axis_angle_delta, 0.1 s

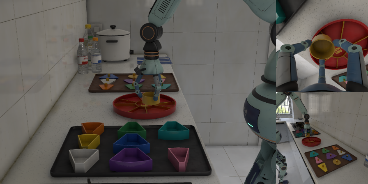R 446 -148 95, 0 1 -100, 38 -92 -1, 64, tips 0 -40 146, 35 21 146, -35 20 146. Base. Camera 502 1127 514, 0 -95 -30, -100 1 -1

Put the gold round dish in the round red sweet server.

position: 1.4 -5.9 -0.2; rotation: -0.89 0.01 -0.45 1.1; gripper: 4.9; thumb: 0.0 2.9 -1.0; index: -3.5 -2.2 -1.7; middle: 3.5 -2.0 -1.7
base: 0.0 0.0 0.0
